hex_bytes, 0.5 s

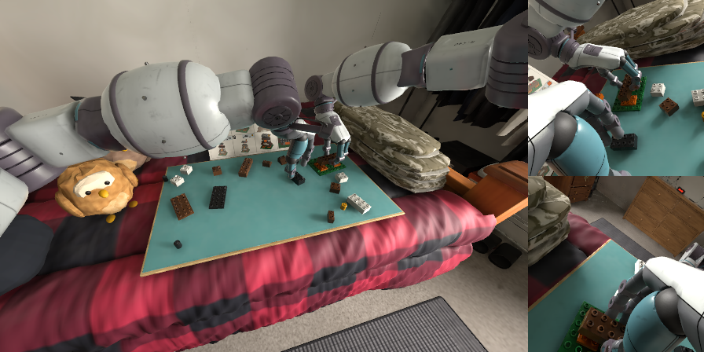R 262 410 559, 2 100 1, 36 0 -93, 25, tips 22 33 153, 35 78 155, 9 79 154. L 92 320 393, 0 100 0, -51 0 -86, 45, tips 21 -25 153, 33 -90 154, 9 -91 155. Camera 478, 0 68 74, 100 0 0

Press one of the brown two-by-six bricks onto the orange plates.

7B67C381F7FF8367F1EA18008008008008008008008008007FF8018008008008009FB800800800800800800800800800
